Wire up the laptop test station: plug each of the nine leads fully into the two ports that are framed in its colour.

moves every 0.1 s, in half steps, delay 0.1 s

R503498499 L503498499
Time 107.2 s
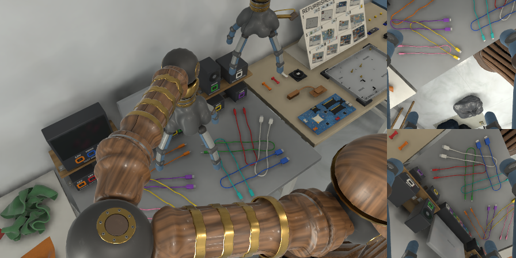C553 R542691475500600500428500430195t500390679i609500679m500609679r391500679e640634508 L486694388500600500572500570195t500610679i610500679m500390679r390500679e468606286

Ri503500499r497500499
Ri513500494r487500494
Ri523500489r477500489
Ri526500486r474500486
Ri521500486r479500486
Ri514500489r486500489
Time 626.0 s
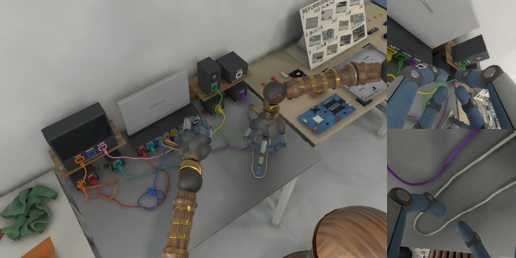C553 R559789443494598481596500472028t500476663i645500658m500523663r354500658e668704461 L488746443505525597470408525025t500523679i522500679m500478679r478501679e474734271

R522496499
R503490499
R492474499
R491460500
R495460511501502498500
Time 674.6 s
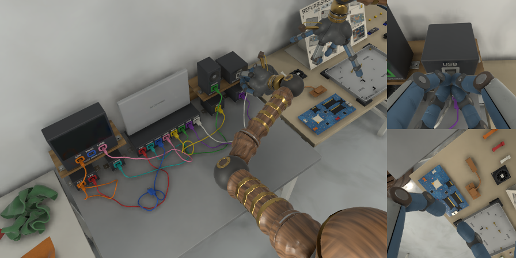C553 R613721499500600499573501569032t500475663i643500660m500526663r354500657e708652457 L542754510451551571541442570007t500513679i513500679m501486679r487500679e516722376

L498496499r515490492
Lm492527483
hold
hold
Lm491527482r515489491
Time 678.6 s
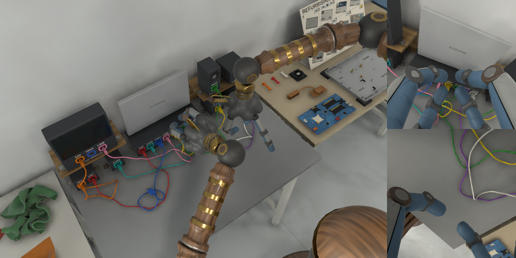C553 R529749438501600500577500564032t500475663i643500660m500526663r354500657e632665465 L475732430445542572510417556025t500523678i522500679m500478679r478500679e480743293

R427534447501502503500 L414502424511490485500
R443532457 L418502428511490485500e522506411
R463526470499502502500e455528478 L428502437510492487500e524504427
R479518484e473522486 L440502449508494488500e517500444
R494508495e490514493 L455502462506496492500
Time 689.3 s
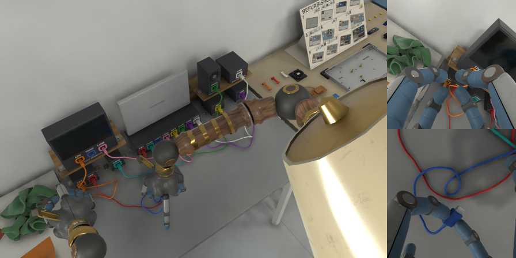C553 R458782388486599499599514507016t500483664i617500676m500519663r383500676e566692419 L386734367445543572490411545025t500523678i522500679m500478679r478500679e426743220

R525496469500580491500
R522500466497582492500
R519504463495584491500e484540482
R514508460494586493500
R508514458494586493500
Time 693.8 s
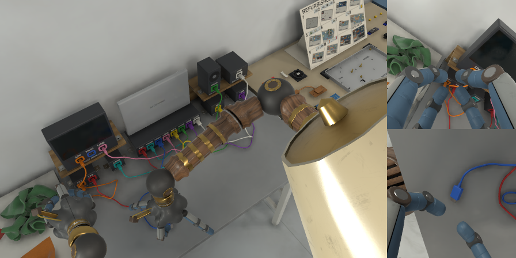C553 R465778363500600500527500596032t500474663i645501657m500526663r355500659e551682416 L386734367445543572490411545025t500523678i522500679m500478679r478500679e426743220

hold
R503500499500498500500
hold
hold
hold
R496506500509490500500t500502500m500498500
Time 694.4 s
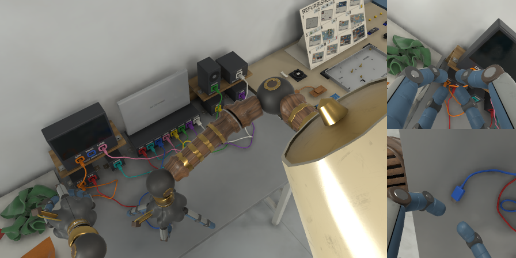C553 R465778363500600501517499598032t500474663i645501657m500526663r355500659e551681416 L386734367445543572490411545025t500523678i522500679m500478679r478500679e426743220

R491516500518478499500t500502499i500499501m500498499r499500499e463498481
R487520499522474499500t500504497i497499503m500495497r502500501
R487520499524474500500t500501499i500499500m500499499r499500498
R489520500524474500500t500503499i497500503m500496498r499500499
R491522500522478501500t500504498i492500506m500494497r501500500
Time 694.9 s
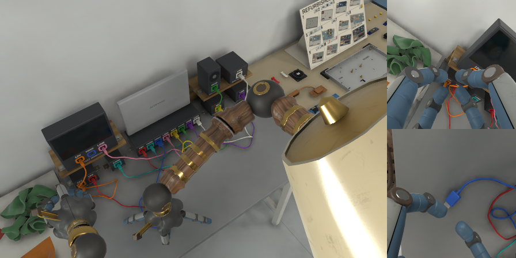C553 R462783364499599516499484599026t500477661i644500659m500522661r360500663e542679411 L386734367445543572490411545025t500523678i522500679m500478679r478500679e426743220

R496528500521486503500i492500506m500493497r505500504
R501534498519496502500t500497502i504500497m500504503r492500493
R503530497513500501500t500496503
R503522499506500501500t500500503m500502504r490500491
R503514499t500504501m500497501r497500497
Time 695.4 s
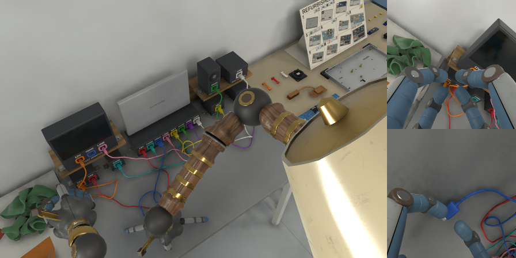C553 R460791364496594533488467594024t500477662i645500659m500521662r357500661e533680405 L386734367445543572490411545025t500523678i522500679m500478679r478500679e426743220

R503510499t500505500m500495500
Rt500505500m500495500
R503502499t500505500m500495500
R502502501502500501500t500500499m500498499
R504502502500500500500t500501498i500501500m500493494r503500502
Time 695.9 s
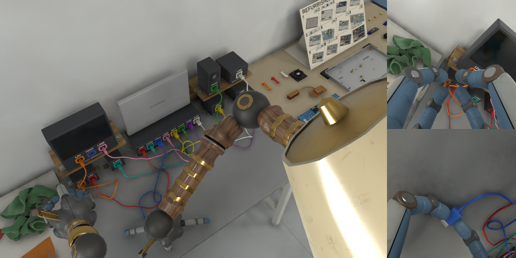C553 R460793364496594533488466593016t500484663i644500659m500519665r354500658e532682404 L386734367445543572490411545025t500523678i522500679m500478679r478500679e426743220

R502502505491500500500i497500502r507500506
R502504505481500498500t500503499i496500504m500493495r508500506
R502506510471500496500i496500503r507500505
R501510512467500496500i499500501m500495498r507500505
R502512514468500499500i498500501
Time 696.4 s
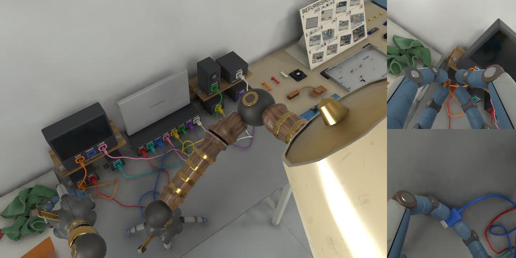C553 R460794364498598521488479597015t500483662i639500664m500517662r363500664e538683408 L386734367445543572490411545025t500523678i522500679m500478679r478500679e426743220

R502514514472500498500i497500502r504500503
R501514513481502498500r503500503
R501512507t500501501i496500503m500493496r503500502
R504506502497500501500i495500503m500492495
R504502500t500503499m500491494
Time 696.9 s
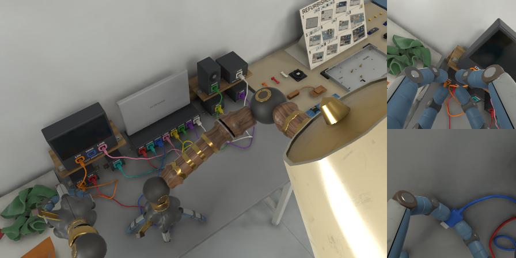C553 R460795367500600500488500599016t500483662i636499666m500519664r366499667e546687412 L386734367445543572490411545025t500523678i522500679m500478679r478500679e426743220

R504496500t500504498i493500504m500491494r507501505
R504490500i492500505m500491494r508501505
R503484499t500506496i492500505m500491494r508501505
R503476499i492500505m500490494r508501505
R503466499500500500500i491500505r508500504
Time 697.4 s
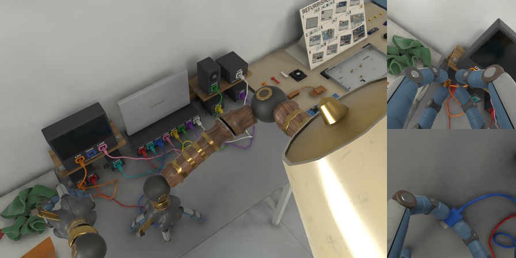C553 R460793367500600500488500599016t500482663i628500671m500518662r373500671e547686412 L386734367445543572490411545025t500523678i522500679m500478679r478500679e426743220

R503460499i491500504m500491494r507500504
R503456499
R503456499t500507495i496500502r505500502e503488503
R502464501e501490503
R503478499
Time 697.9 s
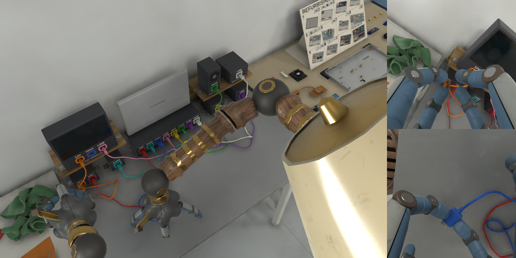C553 R460782366500600500488500599016t500482663i617500676m500517662r383500677e548680414 L386734367445543572490411545025t500523678i522500679m500478679r478500679e426743220

R503488499
hold
hold
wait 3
R500500500
hold
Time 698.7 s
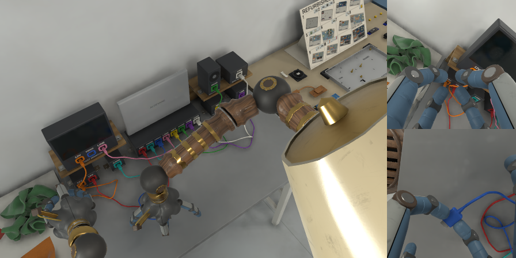C553 R460780367500600500488500599015t500482663i616500677m500517663r385500677e548679415 L386734367445543572490411545025t500523678i522500679m500478679r478500679e426743220

hold
R503498499
hold
R503494499t500508494m500490493r499500500
R505478498t500512491i501500499m500484489r498500499
R507460499500504500500m500483488r499500500
R510452498500520500500t500512491i500501500
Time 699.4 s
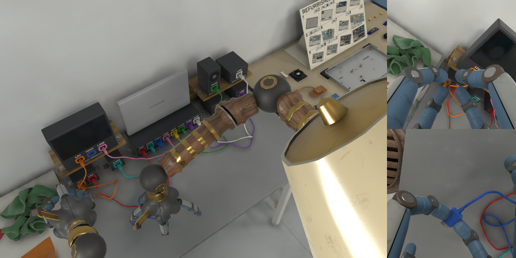C553 R460777366500600500488500599015t500483663i616500676m500517662r383500677e548678415 L386734367445543572490411545025t500523678i522500679m500478679r478500679e426743220

R512452497500534500500i499500501r501500500
R512458499500544500500t500512490m500486490
R511466500500550500500
R511472500500552500500
R509474500500552500500
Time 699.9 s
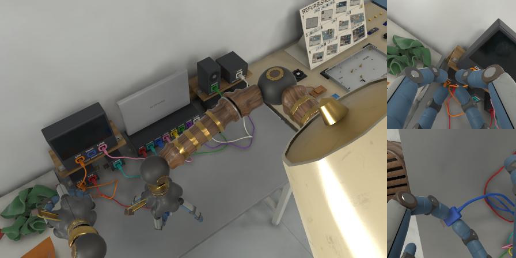C553 R463766366500600500527500596013t500483664i616500677m500515661r384500677e551672417 L386734367445543572490411545025t500523678i522500679m500478679r478500679e426743220

R508478501500552500500t500513489m500487492
R508478501500552500500
R508478501498552499500e509502504
R507478503498552499500e509504504
R506480505500552500500e507500503
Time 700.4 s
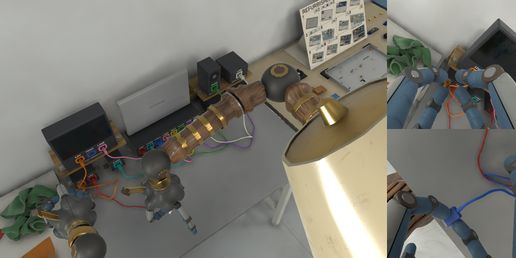C553 R464760367500600499570501571013t500483664i616500677m500515661r384500677e553670418 L386734367445543572490411545025t500523678i522500679m500478679r478500679e426743220

R506480505502552501500e504496502
R506480505500552500500e505496502
R506480505500552500500t500513488m500488493e505498502
R507480508501552498500e504500502
R507482508501550498500
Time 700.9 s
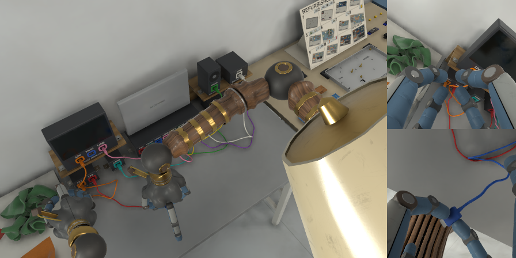C553 R466754369500600500597500522013t500483664i616500677m500515661r384500677e556669419 L386734367445543572490411545025t500523678i522500679m500478679r478500679e426743220

R505482509500550500500
R505482509500552500500
R505482509500552500500
R504482511500552500500
R503484512500552500500t500514487m500489493
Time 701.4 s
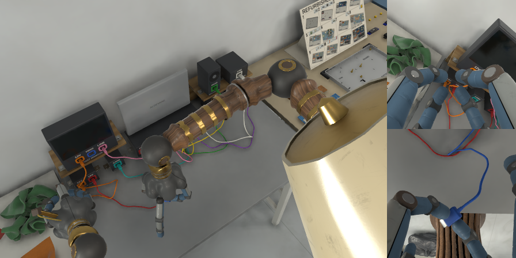C553 R466750371500600500597500477013t500483664i616500677m500515661r384500677e557668420 L386734367445543572490411545025t500523678i522500679m500478679r478500679e426743220

R503486512500552500500
R503486512500552500500
R501486512500552500500
R501486513500552500500
R500486515499552497500
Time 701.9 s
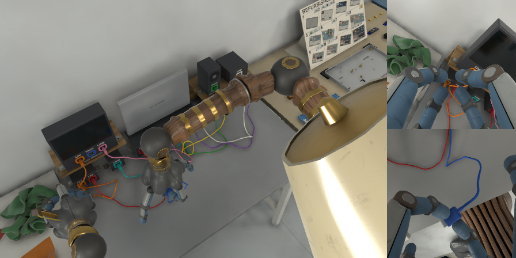C553 R466746375500600500574500432013t500483664i616500677m500515661r384500677e559667421 L386734367445543572490411545025t500523678i522500679m500478679r478500679e426743220

R499486517494550495500e500510500
R499488517490550493500t500514486m500489494e504516500
R499490517485550493500 Le501496503
R499490517483548494500
R501494518481546494500
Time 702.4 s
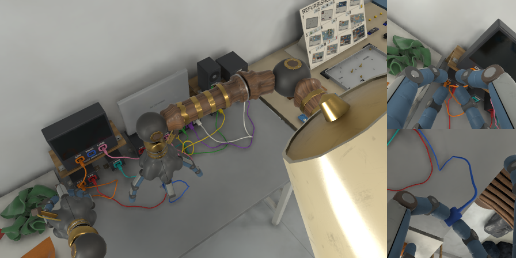C553 R465743379503599489532489406013t500483663i616500677m500516662r384500677e561669421 L386734367445543572490411545025t500523678i522500679m500478679r478500679e427742220

R497490521477546496500
R498492519477546498500
R500494520476546500500 L506498501
R500494520476546505500 L521500507
R500494520475546506500 L539500515501502498500
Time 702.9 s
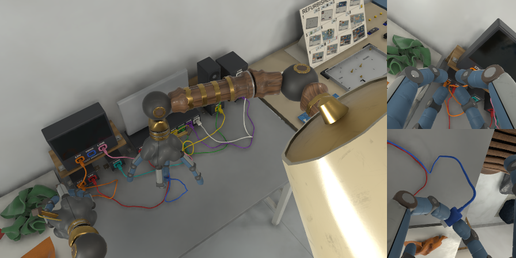C553 R463741385494594466484465408013t500483663i616500677m500516662r384500677e571678424 L388734368445543572490411545025t500523678i522500679m500478679r478500679e426743220

R500494520477546507500 L554502522507506490500
R499496517478546510500 L561504525513512482500e518520513
R499496517477546512500 L561504525517518472500e520518500
R499496517478546514500 L557504524521522468500
R497496516480546515500 L559504524523522464500
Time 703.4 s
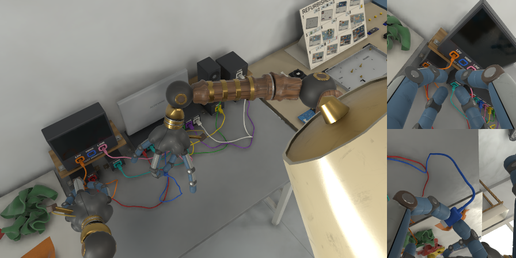C553 R461740389471584455454446430013t500483663i616500677m500516662r384500677e584687425 L402735374460542581479409537025t500523678i522500679m500478679r478500679e430747222

R497498516481546518500 L562504523523524464500e495488476
R497498516481544522500 L561504525525524465500e480472471
R497500516482542525500 L561506525525524465500
R496500518483540528500 L564506524525524465500e479476484
R494500519482538531500 L564506524526524466500e460460486
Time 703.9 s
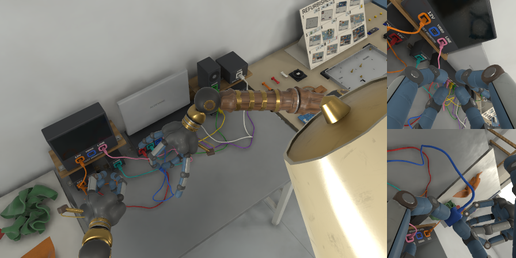C553 R459739394437567460443426464013t500483663i616500677m500516662r384500677e604702421 L420736382492530595456413524025t500523678i522500679m500478679r478500679e430745216

R489502519481532537500 L561506525526524466500e443446494
R487502520483526543500 L559508524526522468500e436440506
R487502520486516542500 L556508521524520471500e438442520
R486504516487506538500 L556506521519516478500e447454531
R484504510491502529500 L547502517510508487500e477488531
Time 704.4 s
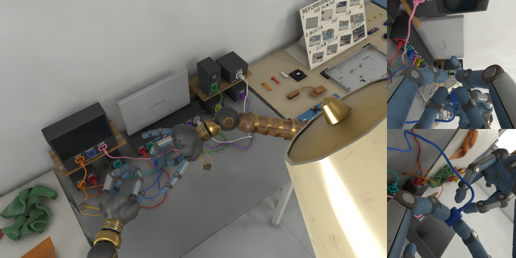C553 R453738401410530469471405491013t500483663i616500677m500516662r384500677e617734401 L438738390518504598434426515025t500523678i522500679m500478679r478500679e416732217

R485502504494500519500 L544502513504506495500e503514523
R491498500496500509500 L537500510501510498500
Rt500514486m501489494 L533500510500514500500
L526500510500510500500
R503500499500502500500 L523498508
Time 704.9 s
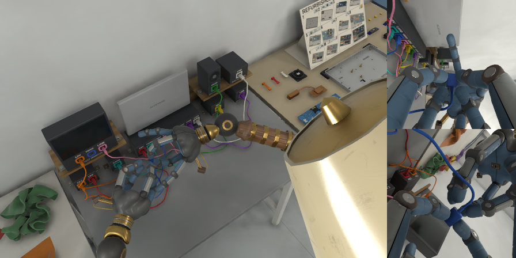C553 R451739402408521468479402494014t500484662i616500677m500517663r384500677e615740396 L448738394526502597434427519025t500523678i522500679m500478679r478500679e411728224

R503498497m501487492 L520498505
L517498501
Rt500512489m501485491
hold
hold
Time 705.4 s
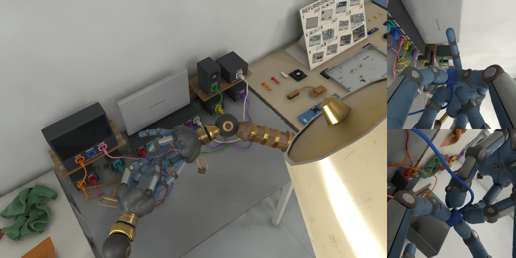C553 R451738402407521469480402494014t500484661i616500677m500518664r384500677e615740395 L451738395526502596434427519025t500523678i522500679m500478679r478500679e413731224

hold
hold
Rm500485490
hold
L501500498
hold
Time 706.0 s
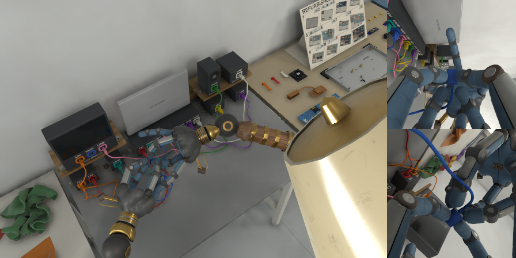C553 R451738402407521469479402494014t500484661i616500677m500518664r384500677e615740395 L451738395526502596434427519025t500523678i522500679m500478679r478500679e413731224

hold
hold
Rt500512490m501484489
hold
hold
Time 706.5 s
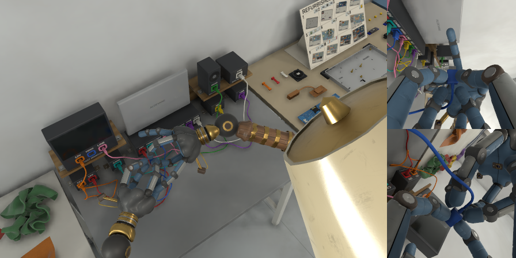C553 R451738402407521469479402494014t500484661i616500677m500518664r384500677e615740395 L450738395526502596434427519025t500523678i522500679m500478679r478500679e413731224

L501496498498498504500
L499494497497496507500t500498500i498500500m500502500r503500500e530534496
L501494498t500492500i492500500m500508500r505500500
Lt500490500i490500500m500510500r505500500
R501498498 Lt500495500i495500500m500505500r506500500
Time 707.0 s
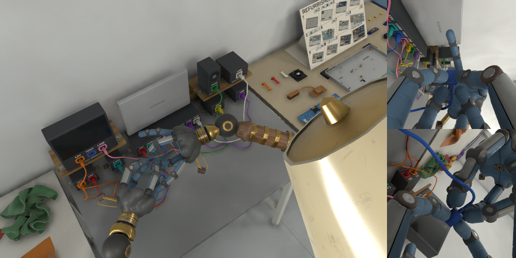C553 R451738402407521469480402494014t500484662i616500677m500518663r384500677e615740395 L450738395525504597436426519017t500518679i518500679m500482679r481500679e417735223

R501498498 Lt500496500i495500500r506500500
Lt500499499i497500498m500504498r503500498
Lt500493497i489500494m500513494r511500494
Lt500487492i480500487m499522487r520500487
Lt500483490i475500484m499528482r526499483
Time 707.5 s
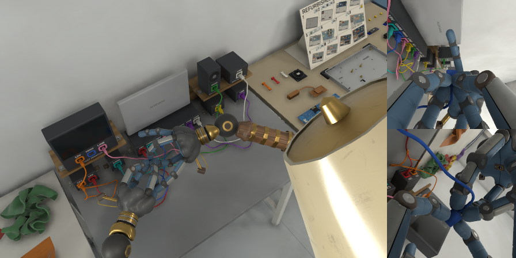C553 R451738402407521469479402494014t500484662i616500677m500518664r384500677e615740396 L450738395525504597436426520007t500512678i512500678m501485679r484501679e417735223

hold
Rt500511491m501484489 Li476501484r527498482
Lt500488492
Lr527498482
Rm501483487 L504498500i477502485m500526483r526498483
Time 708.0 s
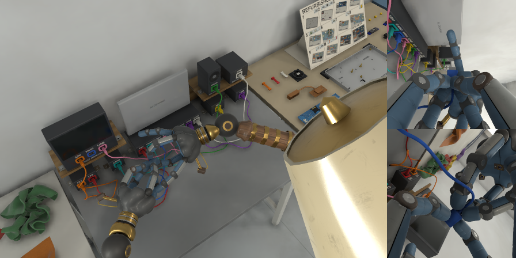C553 R451738402407521469479402494014t500484662i616500677m500518664r384500677e615740396 L450738395525504597436426520001t500508676i510498677m500487679r484502680e417735223

Lt500489493
L507498499
Li478502486
Lr525498484
Rt500508494m501487491 Lm500525484
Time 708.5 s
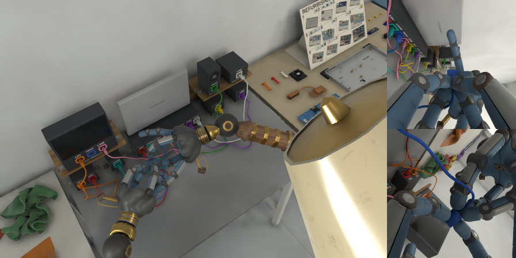C553 R451738402407522469479402494014t500484661i616500677m500518664r384500677e615740396 L450738395524504597436426519001t500508676i510498677m500487679r484502680e418736223

Rt500503498m500495497 Lt500490493i479502486
Rt500499500m500501500 Lm500524484
Rt500498500m500501500 Li479502487
Rt500498500m500502500 Li479502486
Rt500497500m500502500 Lt500489493i478502485m500526483r526498483
Rt500494501i507500497m500506500r493500497 Li477502485
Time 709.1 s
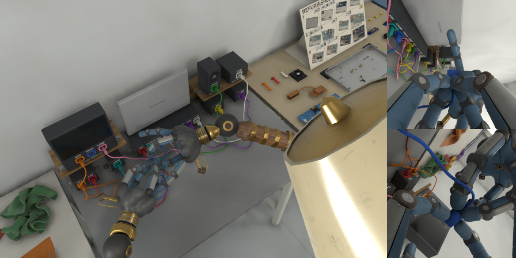C553 R451738402407521469479402494018t500482661i616500677m500520664r384500677e615740396 L450738395524504597436426519001t500508676i510498677m500487679r484502680e418736223

Rt500493501i517500491m500508499r482500490 Lt500488493
Rt500494501i521500488r480500488 L503498499
Ri520500486m500502499r481500487
Ri512500491r486500490 Lt500489493i478501486m500525484r525498484
Rr491500493 Li479501487m500524485r524498485
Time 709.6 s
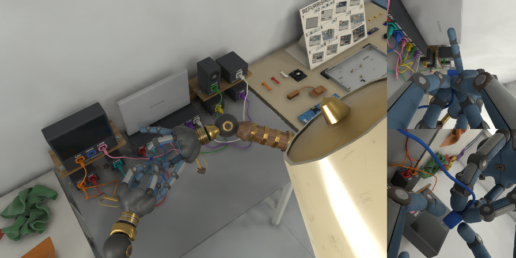C553 R451738402407521469479402494034t500475663i637500665m500528663r364500665e615740396 L451738395525504597436426519001t500508676i510499677m500487679r484502680e418736223

Ri508500493m500499500r495500496 Lt500490494i480501488m500523485r523498485
Ri505500496 Lt500491494i481502488m500522486r522498486
Ri505500496 Lt500491495i482502489m500521487r522498487
Rr499500499 L503498499t500492495i483501489m500520487r521498487
Li483501490r520498488
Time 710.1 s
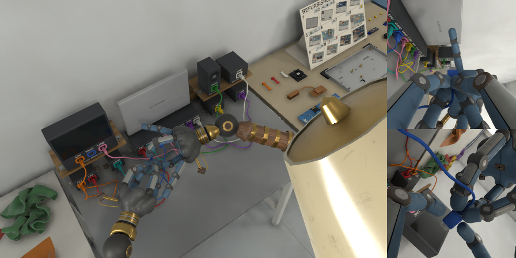C553 R451738402407521469479402494033t500474663i645500659m500527663r355500658e615740396 L451738395525504597436426519001t500508676i510499678m500487679r484502680e418736223

R504498500i502500498 Lt500493496i484501491m500519489r519498489
R513496501 Li485502491m500518489
R524494504 L501498498499498502500r518498489
R534492511 L488500497499498506500t500495497i488501493m500515491r515498491
R545492518501500498500 L476504496497496512500t500497498i491501495m500512493r512498493
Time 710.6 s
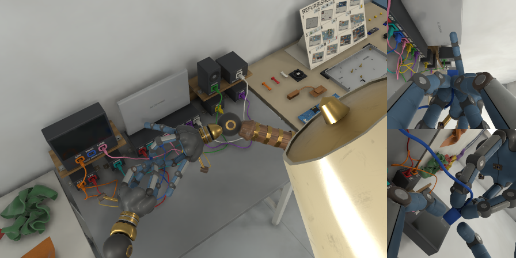C553 R454738403407521469479402494033t500474663i644500659m500527663r354500657e617740395 L450738395524505597436425519002t500508677i510499678m500487680r484502680e419737223

R557496524505500489500 L469504497492492523500
R569498531507498479500i503500497e549452528 L468504499487490534500
R576498536509498469500e549426546 L462504501484488541500i490501495r513498493
R578498537513498462500e547406556 L462504502482486545500t500495497i488501493m500515491r515498492
R579500540514500460500e541400556 L457506503482486545500t500493496i486501492m500516490r517498490e502510525
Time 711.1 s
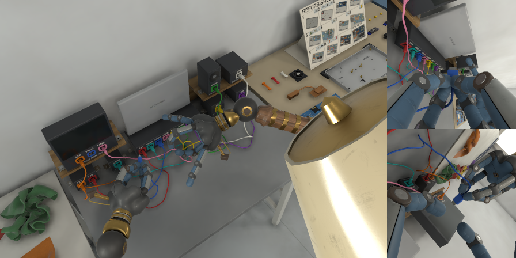C553 R472738411413540471462408488033t500474663i644500660m500527663r354500657e630731400 L440740395512520597458412524003t500509677i511499678m500487680r484502680e423741223

R578500542514500460500e534400551 L454506504481486546500m500517490e470482528
R578502542514498460500e526402545 L451508506481488546500e464474532
R578502542514498460500 L451506506482488545500
R578504542514498460500 L455510508480490544500
R579506540513498462500 L454510510478490545500e454460548
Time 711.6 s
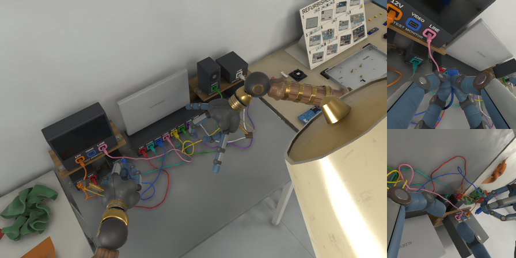C553 R496740425436574479430433476033t500474663i644500660m500526663r354500657e641699413 L424744396486539591499408540002t500509677i511499678m500487680r484502680e416737232

R578506542511500461500 L453512512478490545500m500516490e445444554
R577506543512500459500 L455514513478490545500t500495497i488501494m500514492r514498492e452448557
R573506542514500458500 L456514515478490545500t500496498i490501495m500513493r513498493e465460563
R572506539514500458500 L457516518477492542500t500495497i488501493m500514492r514498492e462446570
R570508538514498458500 L455520522479492537500t500496498i490501494m500512493r512498493e457434571
